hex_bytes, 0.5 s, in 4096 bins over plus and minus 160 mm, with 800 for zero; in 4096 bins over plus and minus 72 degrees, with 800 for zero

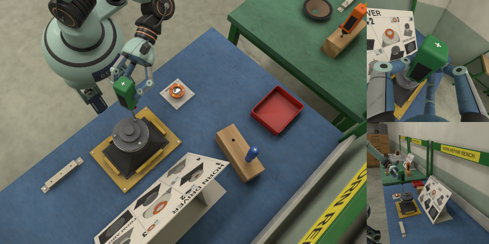R -155 740 406, -37 35 -86, -91 5 41, 31, tips 0 -39 146, 9 14 142, -9 14 141. Base. Camera 1909, 1 92 39, 100 -1 0

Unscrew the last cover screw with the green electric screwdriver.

77380183E800800800E308008008008008008007F47F9810800800800
